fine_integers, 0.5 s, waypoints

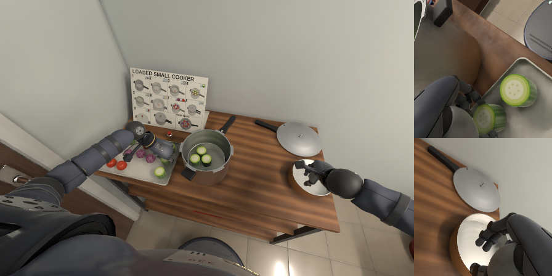R 472 -285 131, 0 0 -100, 96 -26 0, 26, tips 15 27 125, 24 68 125, 7 67 126, -10 40 66, -21 39 59. L 452 317 39, 19 16 -97, 5 98 17, 26, tips 15 -18 124, 16 -74 125, 6 -44 66, -10 -40 58, -21 -40 53. Base. Camera 122 20 727, 58 16 -80, 26 -96 0
47232,-28463,13093,-24934,-19026,16,2555,1519,2679,12477,2362,6753,12546,652,6715,12563,-986,4000,6585,-2096,3870,5945,45242,31713,3928,1021,29463,2473,2588,1529,-1808,12380,1554,-7409,12516,626,-4381,6601,-1007,-4021,5828,-2103,-3969,5311,0,0,0

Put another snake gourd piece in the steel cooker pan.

47215,-28471,13114,-24934,-19026,15,2573,1529,2655,12480,2360,6709,12544,650,6722,12560,-995,4028,6525,-2065,3860,5937,45248,31699,7036,1022,29462,2474,1108,1607,-2879,12211,1656,-6283,12328,627,-4485,6230,-995,-4131,5712,-2125,-4079,5120,1,1,4
